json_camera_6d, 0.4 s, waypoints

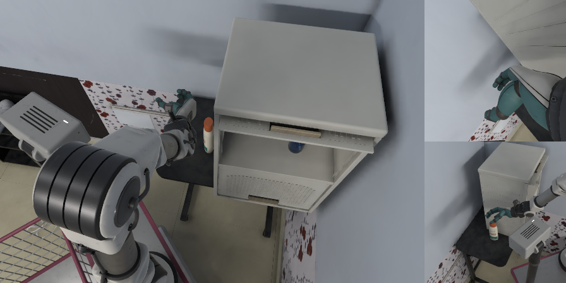R -130 -136 925, -63 -46 62, 77 -34 54, 60, tips 15 9 124, 23 85 126, 6 85 125, -10 40 66. Camera 1813, 0 -50 -86
{"arm": {"position": [-0.130, -0.136, 0.925], "rotation": [0.037, -0.821, -0.570, 0.772, -0.338, 0.538], "gripper": 0.060, "thumb": [0.015, 0.009, 0.124], "index": [0.023, 0.085, 0.126], "middle": [0.006, 0.085, 0.125], "ring": [-0.010, 0.040, 0.066]}}

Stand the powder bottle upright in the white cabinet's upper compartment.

{"arm": {"position": [-0.069, -0.117, 1.009], "rotation": [0.180, -0.809, -0.560, 0.963, 0.028, 0.268], "gripper": 0.060, "thumb": [0.015, 0.009, 0.124], "index": [0.023, 0.084, 0.126], "middle": [0.006, 0.085, 0.125], "ring": [-0.010, 0.041, 0.065]}}
